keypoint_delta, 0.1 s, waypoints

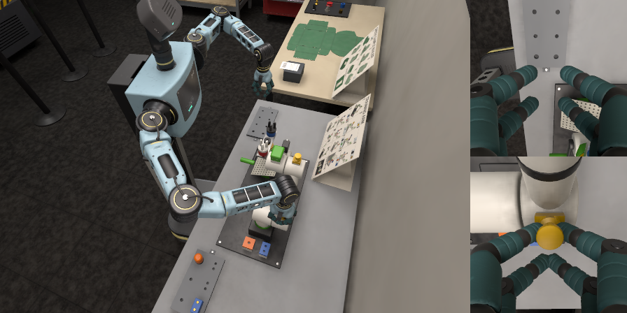R 116 935 411, 1 100 2, 93 0 -37, 9, tips 18 -11 130, 19 14 130, -19 5 130, -19 -5 129. L 88 882 1071, 1 100 0, 93 -1 -37, 21, tips 18 19 131, 19 -18 131, -19 -18 131, -19 18 131. Base. Camera 1896, -5 80 60, 100 6 0

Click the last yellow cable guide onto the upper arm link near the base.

R500503500507500495490500502t500500500i500502500m500501500r500498500 L502500499494500502503500498t500500500i500500500m500500500r500499500 B500500500
